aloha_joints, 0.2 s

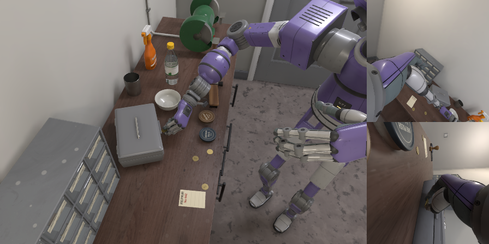R joints 6 66 -6 103 22 -6 -17, 497 -415 35, 68 -38 -63, 59 79 16, 0, tips 7 38 123, 17 58 125, 6 44 67, -10 41 59. L joints 99 40 -31 114 -99 72 -92, 490 29 499, -5 -90 -44, -100 4 2, 96, tips 15 12 123, 21 -106 124, 4 -106 125, -13 -107 122. Torso joints 434. Camera 850 127 858, -40 -50 -77, -78 63 0
[1.736, 0.699, -0.540, 1.996, -1.732, 1.258, -1.614, 1.00, 0.015, 0.012, 0.123, 0.021, -0.106, 0.124, 0.004, -0.106, 0.125, -0.013, -0.107, 0.122, 0.103, 1.148, -0.112, 1.791, 0.379, -0.104, -0.291, 0.00, 0.007, 0.038, 0.123, 0.017, 0.058, 0.125, 0.006, 0.044, 0.067, -0.010, 0.041, 0.059, 0.434]

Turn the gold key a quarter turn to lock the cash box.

[1.736, 0.699, -0.541, 1.996, -1.734, 1.258, -1.613, 1.00, 0.015, 0.012, 0.123, 0.021, -0.106, 0.124, 0.004, -0.106, 0.125, -0.013, -0.107, 0.122, 0.067, 1.012, -0.007, 1.764, 0.425, -0.044, -0.224, 0.00, 0.015, 0.043, 0.123, 0.017, 0.051, 0.123, 0.006, 0.045, 0.066, -0.010, 0.042, 0.059, 0.434]
